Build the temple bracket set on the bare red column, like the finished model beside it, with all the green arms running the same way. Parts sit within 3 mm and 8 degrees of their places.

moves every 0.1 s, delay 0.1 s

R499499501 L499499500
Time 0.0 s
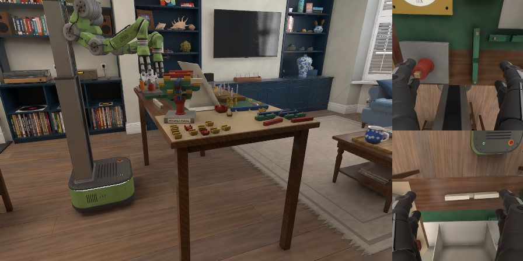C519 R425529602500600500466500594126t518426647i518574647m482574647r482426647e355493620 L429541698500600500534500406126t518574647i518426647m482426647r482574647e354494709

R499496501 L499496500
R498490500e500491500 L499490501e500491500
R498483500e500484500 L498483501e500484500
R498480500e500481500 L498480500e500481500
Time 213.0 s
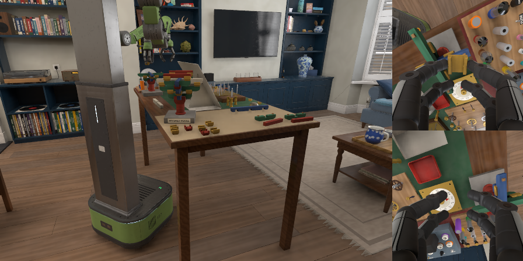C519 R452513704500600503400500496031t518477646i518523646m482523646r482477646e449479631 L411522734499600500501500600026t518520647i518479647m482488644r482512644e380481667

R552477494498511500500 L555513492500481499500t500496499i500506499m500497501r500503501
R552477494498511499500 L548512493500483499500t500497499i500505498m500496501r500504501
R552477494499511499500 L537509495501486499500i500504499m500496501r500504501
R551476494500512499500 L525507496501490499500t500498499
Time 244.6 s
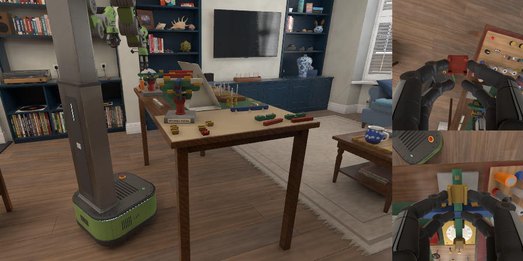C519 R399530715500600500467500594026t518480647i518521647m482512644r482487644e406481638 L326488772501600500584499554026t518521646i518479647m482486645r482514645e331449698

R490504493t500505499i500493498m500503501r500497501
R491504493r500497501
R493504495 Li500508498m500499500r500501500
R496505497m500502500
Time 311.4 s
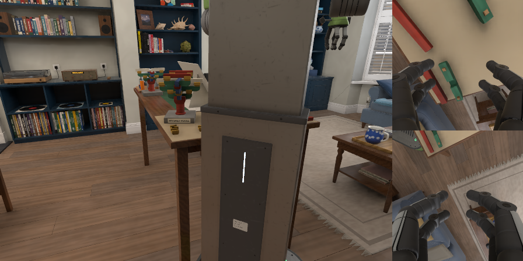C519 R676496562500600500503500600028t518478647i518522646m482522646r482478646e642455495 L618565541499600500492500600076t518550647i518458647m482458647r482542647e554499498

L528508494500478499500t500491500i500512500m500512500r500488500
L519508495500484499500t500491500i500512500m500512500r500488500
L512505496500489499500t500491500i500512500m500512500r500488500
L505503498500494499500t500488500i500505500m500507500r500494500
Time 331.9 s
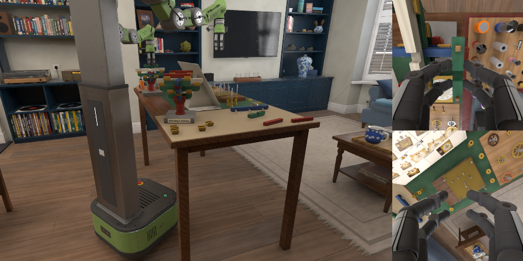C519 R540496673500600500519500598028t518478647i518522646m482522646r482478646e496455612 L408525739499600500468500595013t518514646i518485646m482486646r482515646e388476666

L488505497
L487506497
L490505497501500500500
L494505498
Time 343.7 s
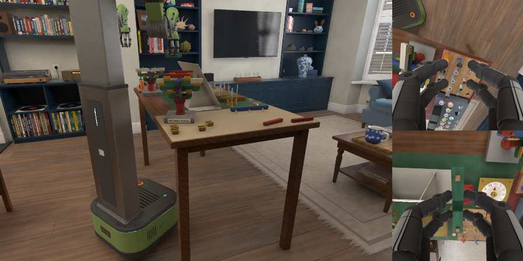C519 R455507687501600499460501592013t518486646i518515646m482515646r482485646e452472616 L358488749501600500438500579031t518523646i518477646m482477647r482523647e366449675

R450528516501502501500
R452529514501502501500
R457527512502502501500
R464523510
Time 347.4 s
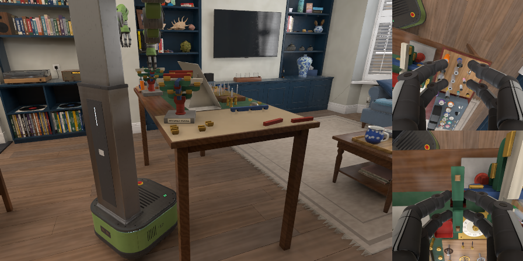C519 R417531698499600500465500594018t518484647i518518646m482517646r482483646e436476623 L358488749501600500438500579031t518523646i518477646m482477647r482523647e366448675

Rt500493500i500506500m500507500r500494500
Ri500504500m500505500
Ri500503500
Rm500502500
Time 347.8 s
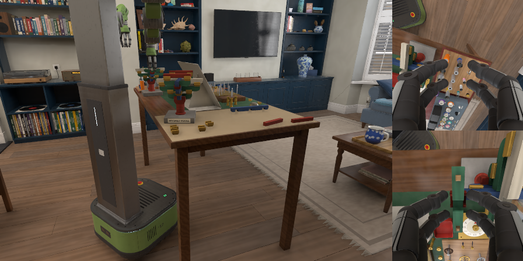C519 R417531698499600500465500594030t518477647i518523646m482523646r482477646e436476623 L358488749501600500438500579031t518523646i518477646m482477647r482523647e366448675

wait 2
R504490496
R509480494
R520473489501501500500
R532471483500502500500t500501500i500499500m500498500r500501500
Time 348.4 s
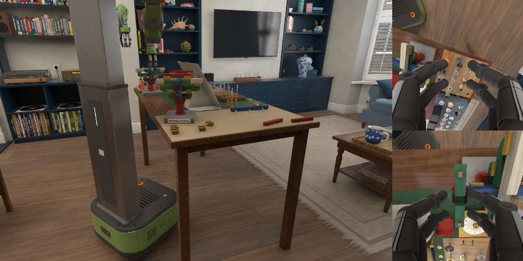C519 R420525697499600501465499594031t518477647i518523646m482524646r482477646e438478621 L358488749501600500438501579031t518523646i518477646m482477647r482523647e366448675

R543471479t500504499i500496499m500496499r500504499
R549473477499502499500t500501500i500499500m500499500r500501500
R550476477
R549478478499501500500m500501501r500499501
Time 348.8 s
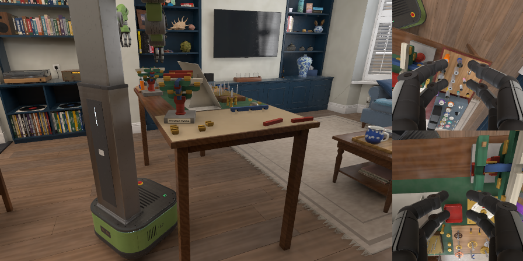C519 R438514688499600501468498595026t518479646i518521646m482521646r482479646e447479614 L358488749501600500438501579031t518523646i518477646m482477647r482523647e366448675

R550480478499501500500
R552482477499502499500
R555486476
R556491475499501499500
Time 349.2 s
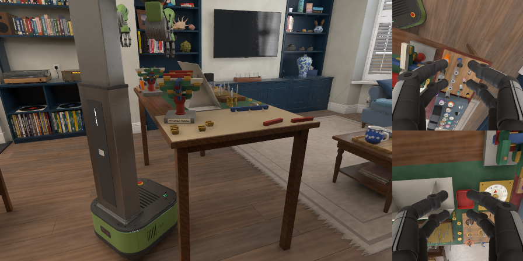C519 R459505678499600501469498595028t518478647i518522646m482522647r482478647e457471604 L358488749501600500438501579031t518523646i518477646m482477647r482523647e366448675

R556497474
R556502472499501499500
R554507471
R553510469499501500500
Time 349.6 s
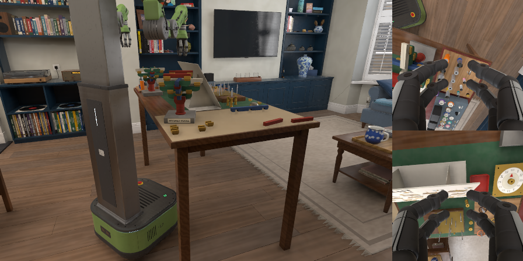C519 R482505667500600501470499596028t518478647i518522646m482522647r482478647e465471595 L358488749501600500438501579031t518523646i518477646m482477647r482523647e366448675

R551512467
R548513464500501499500
R545515461
R543516459499501499500
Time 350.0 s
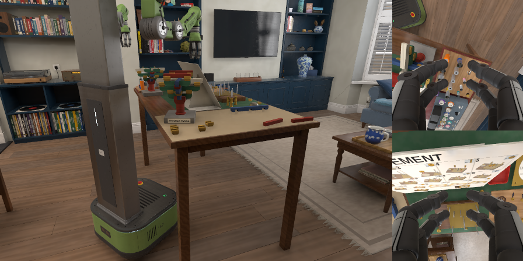C519 R503510652500600501472499596028t518478647i518522646m482522647r482478647e471476585 L358488749501600500438501579031t518523646i518477646m482477647r482523647e366448675

R542515458
R541514458500501500500
R541514457
R541514457499501499500
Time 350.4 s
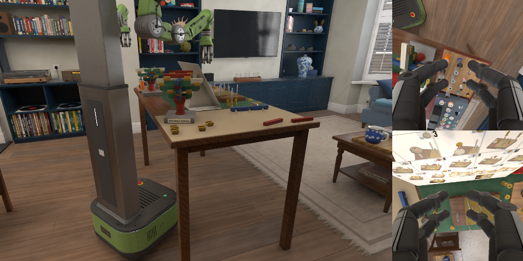C519 R521517633499600501473498596028t518478647i518522646m482522647r482478647e474481576 L358488749501600500438501579031t518523646i518477646m482477647r482523647e366448675

R541513457499501499500
R541513457
R541515458
R541517459500501499500
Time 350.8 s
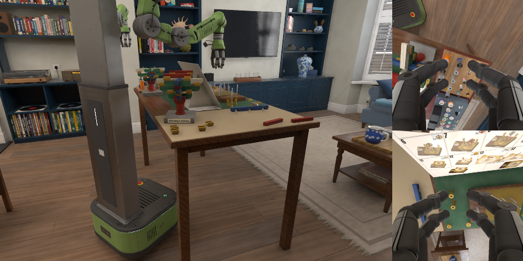C519 R538523614500600501474499596028t518478647i518522646m482522647r482478647e479484570 L358488749501600500438501579031t518523646i518477646m482477647r482523647e366448675

R540521460
R538526461
R534531465
R530535470
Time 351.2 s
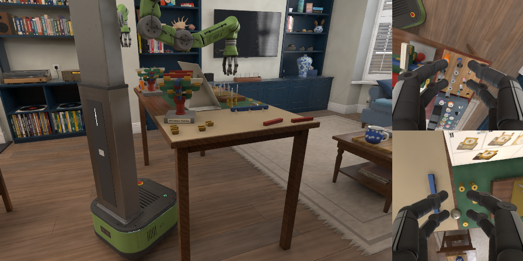C519 R554533597500600501474499597028t518478647i518522646m482522647r482478647e486489566 L358488749501600500438500579031t518523646i518477646m482477647r482523647e366448675

R524536475
R518537479
R514537483
R511536486
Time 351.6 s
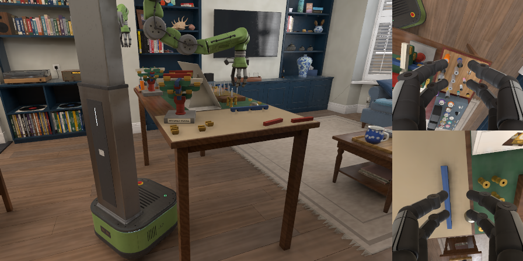C519 R563549586499600501474499597028t518478647i518522646m482522647r482478647e490494564 L358488749501600500438500579031t518523646i518477646m482477647r482523647e366449675

R507534488
R505534489
R503529492
R501521495
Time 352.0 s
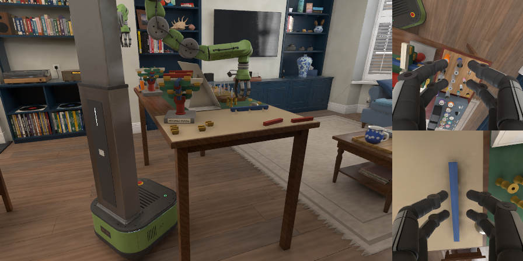C519 R566564581500600501475499597028t518478647i518522646m482522647r482478647e492497562 L358488749501600500438500579031t518523646i518477646m482477647r482523647e366449675

R500512496
R500504498
hold
hold
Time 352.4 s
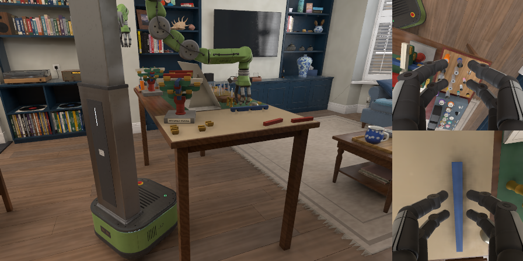C519 R567569580500600501475499597028t518478647i518522646m482522647r482478647e492498562 L358488749501600500438500579031t518523646i518477646m482477647r482523647e366449675

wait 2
R499500500
hold
R499500500
hold
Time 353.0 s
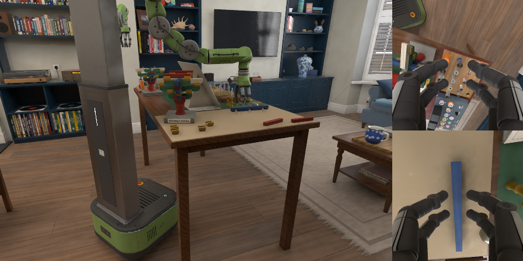C519 R566569580500600501475499597028t518478647i518522646m482522647r482478647e491498562 L358488749501600500438500579031t518523646i518477646m482477647r482523647e366449675

hold
R508502501
R517505504
R521506506
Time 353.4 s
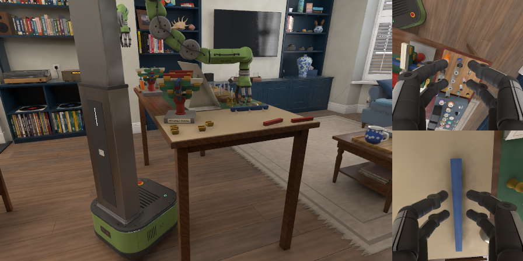C519 R570570581500600501474499597028t518478647i518522646m482522647r482478647e495497563 L358488749501600500438500579031t518523646i518477646m482477647r482523647e366449675

R521506506499500501500
R518508504
R514509503
R507510501
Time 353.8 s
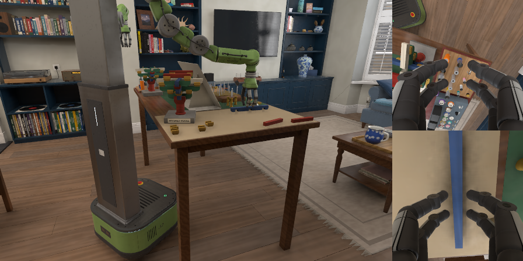C519 R577574583499600500474500597028t518478647i518522646m482522647r482478647e504493565 L358488749501600500438500579031t518523646i518477646m482477647r482523647e366448675

R502508500
R499505499
hold
hold
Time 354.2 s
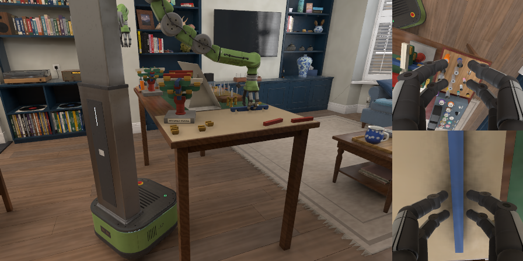C519 R579577583499600500474500597028t518478647i518522646m482522647r482478647e507491566 L358488748501600500438500579031t518523646i518477646m482477647r482523647e366449675

Rt500503500i500498500m500497500r500503500
R500499500t500505500i500496500m500495500r500505500
Rt500505500m500495500r500505500
Rt500505500i500496500m500495500r500505500
Rt500504500i500496500m500495500r500505500
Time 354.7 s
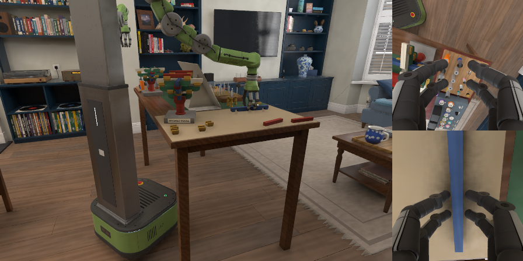C519 R579577584499600500474500597020t518483647i518519646m482518647r482482647e507491566 L358488749501600500438500579031t518523646i518477646m482477647r482523647e366448675

Ri500496500
Rt500502499i500498499m500497499r500503499
Rt500506497i500492497m500491496r500509496
Rt500510496i500487495m500486494r500514494
Ri500487495m500486494r500514494
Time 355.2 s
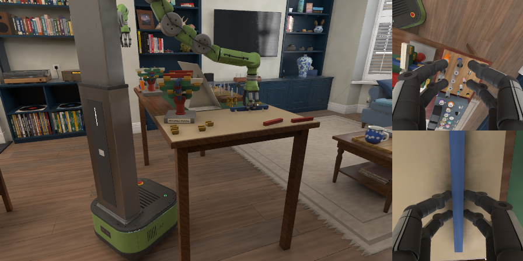C519 R579577583499600500474500597014t518486646i518516646m482515646r482485646e507491566 L358488749501600500438500579031t518523646i518477646m482477647r482523647e366449675

Ri500487495m500486494
hold
Rt500509496
R499498499
R499491501500499500500
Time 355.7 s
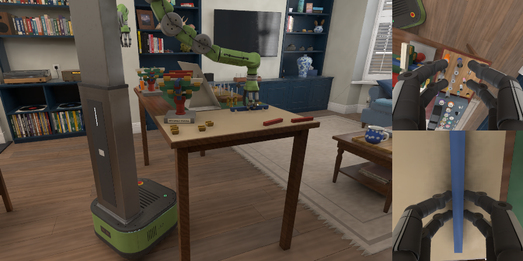C519 R579576583499600500474500597013t518486646i518516646m482515646r482486646e507491566 L358488749501600500438500579031t518523646i518477646m482477647r482523647e366449675

R500482504500498500500
R500472513500496500500
R499465522500494500500
R497461530500492500500
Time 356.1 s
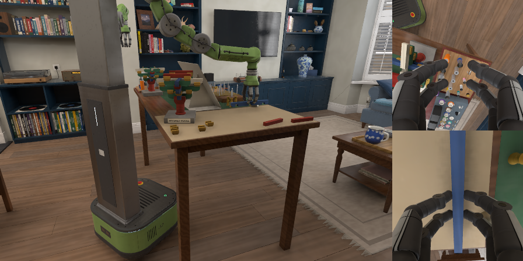C519 R579566589500600500469500595013t518486646i518516646m482515646r482486646e506490568 L358488748501600500438500579031t518523646i518477646m482477647r482523647e366449675

R495459536500490500500
R491460537500489500500
R487460536500488500500
R482461535500488501500
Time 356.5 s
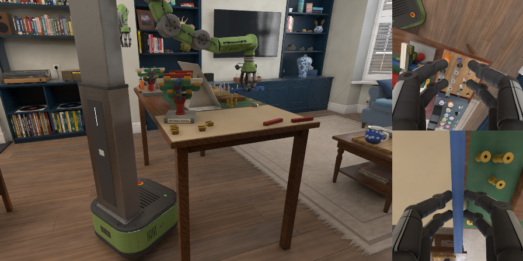C519 R577551603500600499456501590013t518487646i518516646m482515646r482486646e505486573 L358488749501600500438500579031t518523646i518477646m482477647r482523647e366449675

R478462534500488501500
R473464532500489501500
R470464530500489500500
R468466528500488500500
